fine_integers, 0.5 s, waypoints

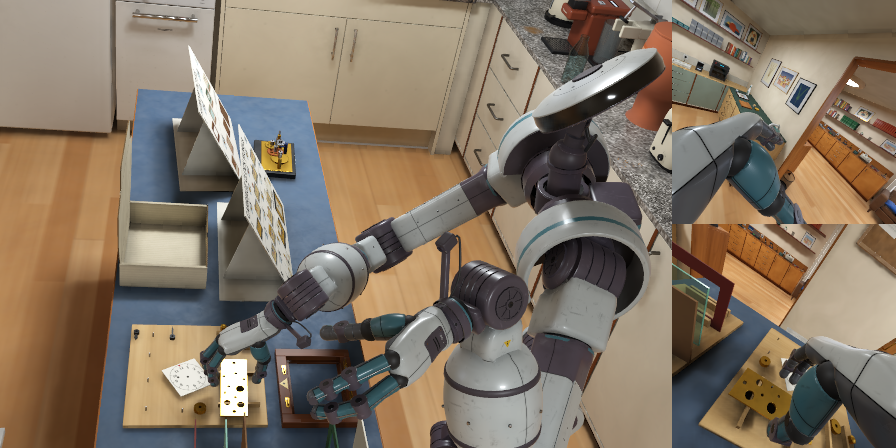R 629 167 60, 2 1 -100, 98 19 2, 69, tips 21 13 153, 34 103 155, 9 103 155. L 470 636 609, 90 3 -44, -2 -99 -11, 119, tips 21 14 152, 30 -130 154, 6 -130 154. Base. Camera 520 1418 1396, -3 -81 -58, -99 -7 15
62862,16728,6044,19859,24154,298,6921,2145,1320,15336,3366,10272,15453,913,10291,15451,46961,63574,60943,-25914,1154,-16159,11900,2137,1351,15194,2992,-12958,15361,575,-13009,15449,0,0,0

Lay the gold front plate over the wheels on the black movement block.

63021,16807,3314,19847,24158,330,6970,2154,1289,15334,3363,10297,15454,909,10315,15454,46967,63569,60946,-25912,1156,-16161,11900,2133,1348,15195,2992,-12955,15362,574,-13005,15449,-1,1,-1
